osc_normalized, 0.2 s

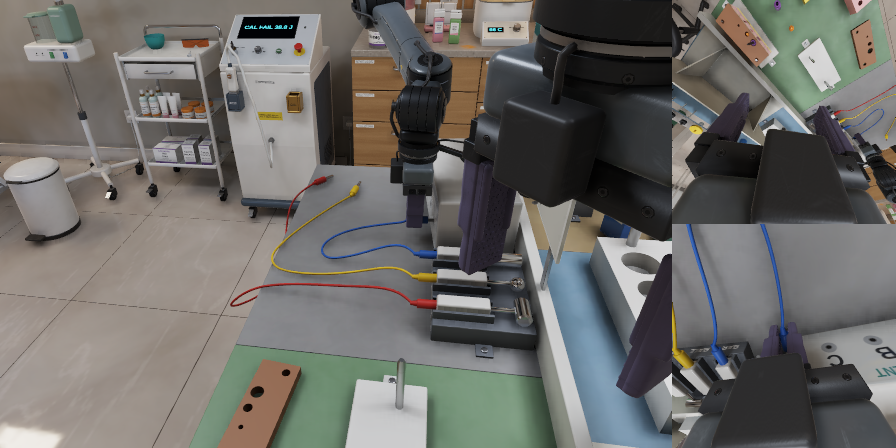R 91 -72 49, 1 0 -100, -60 -80 -1, 13. L 391 401 360, 0 0 -100, 0 -100 0, 94. Base. Camera 584 513 540, -41 -73 -55, -86 51 -4

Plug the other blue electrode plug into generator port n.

[-0.020, 0.015, -0.003, 0.000, 0.000, 0.000, 0.86, 0.000, 0.000, 0.000, 0.000, 0.000, 0.000, -1.00, 0.000, 0.000, 0.000]
